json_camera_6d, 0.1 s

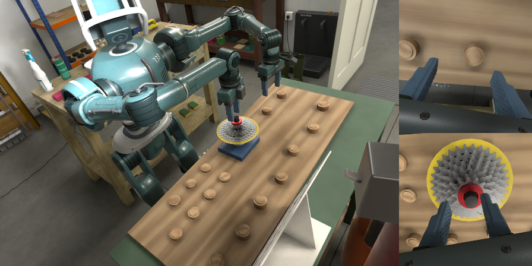R 120 -68 967, 17 74 65, 49 -64 60, 40. L 295 -183 1131, 18 74 64, -72 54 -43, 71. Base. Camera 774, -17 -74 -65
{"right": {"position": [0.120, -0.068, 0.967], "rotation": [-0.857, -0.212, 0.471, 0.486, -0.639, 0.596], "gripper": 0.040}, "left": {"position": [0.295, -0.183, 1.131], "rotation": [0.670, 0.388, -0.633, -0.721, 0.542, -0.431], "gripper": 0.071}, "base": [0.000, 0.000, 0.000]}

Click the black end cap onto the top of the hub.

{"right": {"position": [0.089, -0.066, 0.940], "rotation": [-0.857, -0.213, 0.470, 0.486, -0.639, 0.596], "gripper": 0.080}, "left": {"position": [0.295, -0.183, 1.131], "rotation": [0.670, 0.388, -0.633, -0.721, 0.543, -0.430], "gripper": 0.071}, "base": [0.000, 0.000, 0.000]}
